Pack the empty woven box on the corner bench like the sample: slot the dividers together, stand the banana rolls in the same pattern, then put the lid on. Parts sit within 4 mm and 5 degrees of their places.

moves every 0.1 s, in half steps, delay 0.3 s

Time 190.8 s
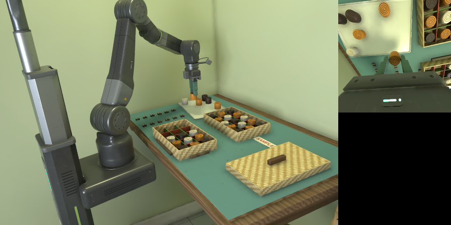C520 R518608599500600501526501403034e458499549

R449498408
R449500408
R448500410
R448498410
R448500410
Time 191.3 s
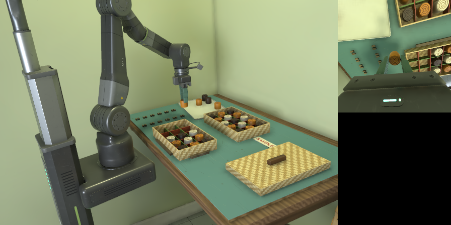C520 R504608574500600501526501403034e446492531

R449502411
R450508409
R451514412
R456522425
R466530441
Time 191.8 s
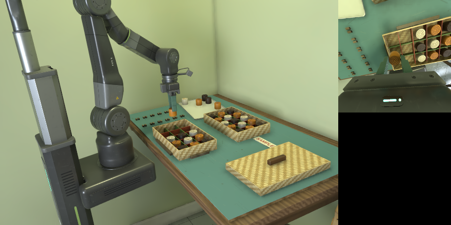C520 R490609548500600501526501403034e430490513

R479534462
R491530482
R498520496
R500510500
hold
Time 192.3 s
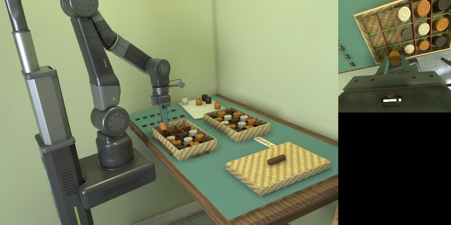C520 R482617534500600500526500403034e426490510

R500500500
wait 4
R502500501
hold
R500500503
hold
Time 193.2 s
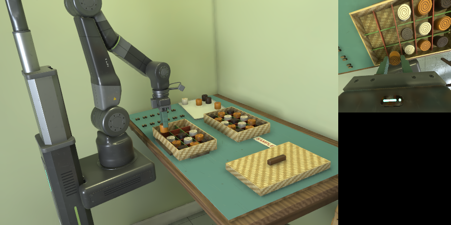C520 R482618534500600500526500403034e427490511

R500500500
R500502500
R503510500
R504520501
R503532500
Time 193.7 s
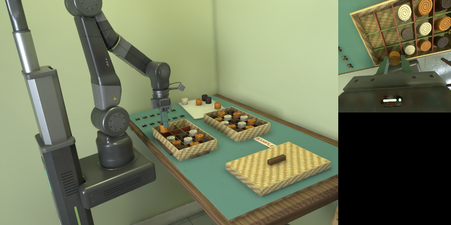C520 R483619534500600500526500403034e427490511

R502540501
R500536500
R500526500
R500514500
R500506500500500500503
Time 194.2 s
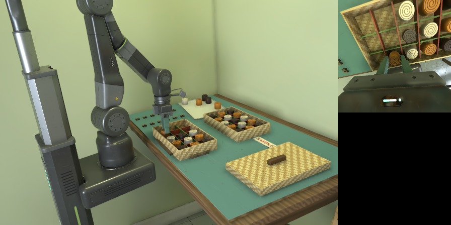C520 R483627534499600500526500403034e438490519

hold
hold
hold
hold
hold
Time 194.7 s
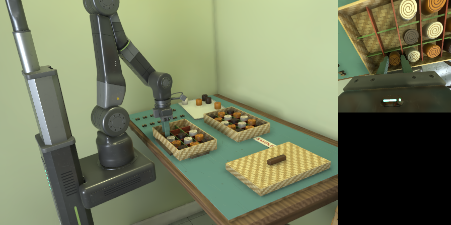C520 R483629534500600500526500403037e440490521

hold
R500488500
R500474500
R501456506
R503440515500496500506
R510440542500490500500
R519448571501482498500
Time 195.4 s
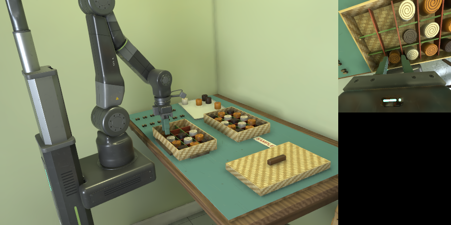C520 R483624535500600500526500403037e434490516

R524464587502472501500
R523480594502466501500
R525490599503464500500
R524494596503462500500
R524498596503462500500
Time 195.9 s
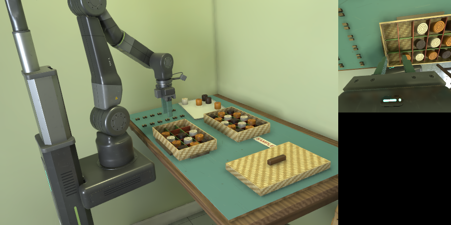C520 R488612554500600501545501411043e432490515

R524500596503462500500
R524500596503462500500
R523500594501464498500
R524500593501464498500
R524500593503462500500
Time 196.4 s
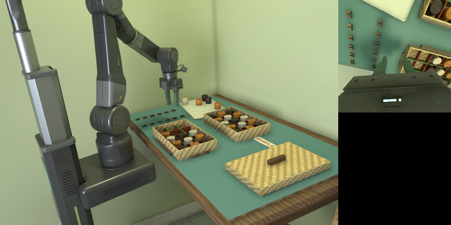C520 R494611581499600502575502433043e443492532

R523500594503464500500
R523500594504464498500
R524498593504464498500
R524498593503464500500
R523502594501462498500
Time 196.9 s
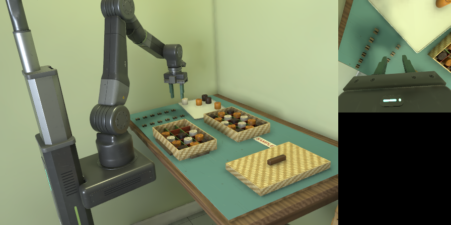C520 R500611608499600503593502464043e451498550

R523508594503462497500
R523514592504464498500
R522522589503466500500
R519538578501474498500
R516550562501482498500
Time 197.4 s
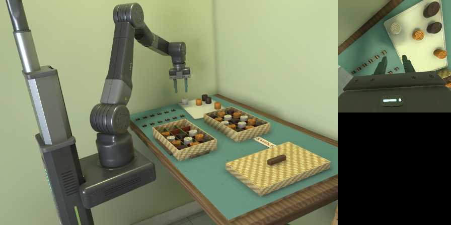C520 R506613635499600504600501499043e458508569

R509546536
R504534514503498500500
R502520501
R500510497
hold
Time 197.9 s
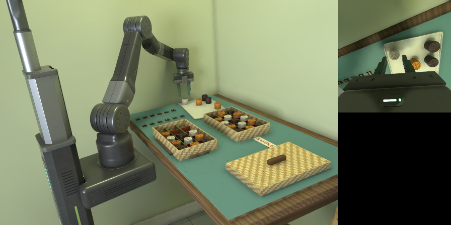C520 R509624650499600504599501514043e462519581

hold
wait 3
R498496496
hold
R498498496
hold
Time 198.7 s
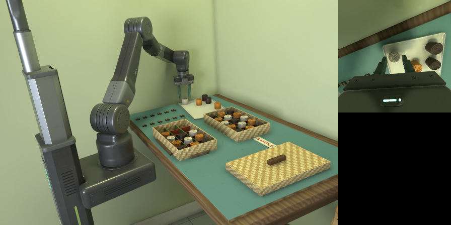C520 R509626650499600505599500514043e463520582

R500498497
R500498497
R498508499
R497516497500500500491
R497516497
R498510499
hold
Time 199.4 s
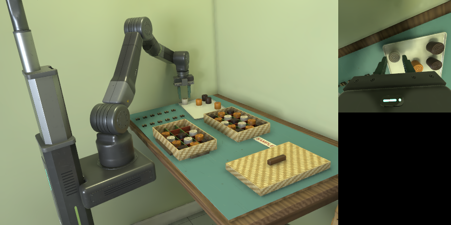C520 R509627650499600505599500514043e463520583

R500498497501500498493
R500498497
hold
hold
hold
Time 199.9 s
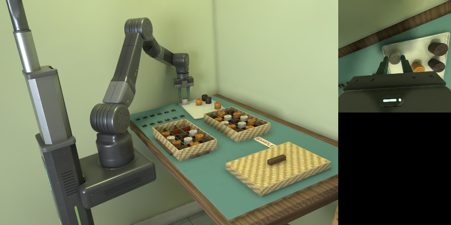C520 R509629650500600505599500514035e463521583

hold
R500498497500500500508
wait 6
R500496497500500500491
hold
R500498497
R498500499
